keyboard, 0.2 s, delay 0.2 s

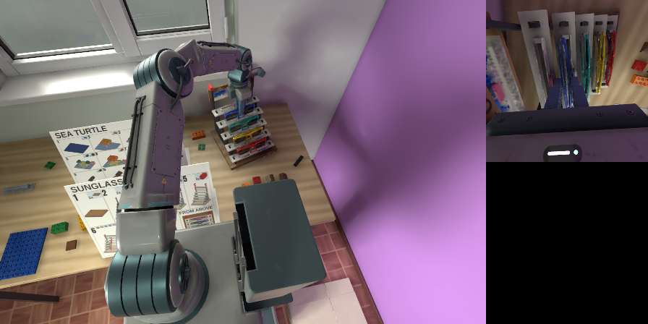R -12 681 698, 1 100 -1, 47 -1 -88, 16. Base. Head -100 57. Camera 868, 0 84 54, 100 0 0

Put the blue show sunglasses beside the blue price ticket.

> r13 z15
